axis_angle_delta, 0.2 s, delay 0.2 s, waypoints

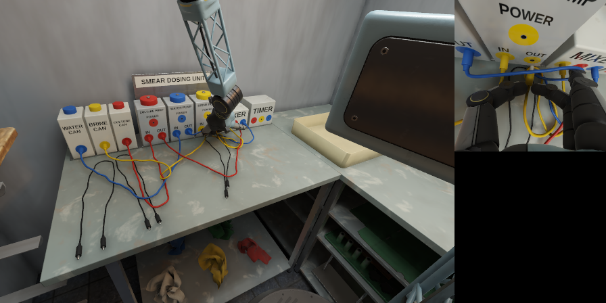R 765 -173 853, 52 -31 -80, -27 -94 19, 5, tips 0 -17 161, 30 86 182, 0 11 161, -30 125 157. Camera 119 391 1332, 59 -58 -56, -67 -74 7

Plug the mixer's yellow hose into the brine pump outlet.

position: -1.7 1.6 0.1; rotation: 0.05 -0.27 0.96 7.2; gripper: 0.0; thumb: 0.0 2.8 -2.2; index: 0.0 1.4 -0.7; middle: 0.0 -3.8 -3.2; ring: 0.0 0.2 -0.1
